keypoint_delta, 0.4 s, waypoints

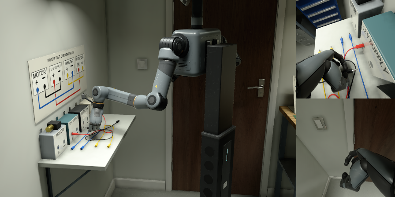R 129 499 2262, -64 76 9, 30 14 95, 11, tips 18 27 108, 26 65 109, 6 44 75, -13 40 67. L -333 640 1663, -26 87 41, -10 -45 89, 1, tips 17 -33 108, 25 -55 110, 6 -45 64, -14 -43 57. Base. Camera 1611, 0 27 96, 100 1 0

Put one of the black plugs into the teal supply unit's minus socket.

R500501500498498496500499504t500500500i500500500m500500500r500500501 L492506495496502494496498502t502491496i499509495m500501501r500500500 B500500500
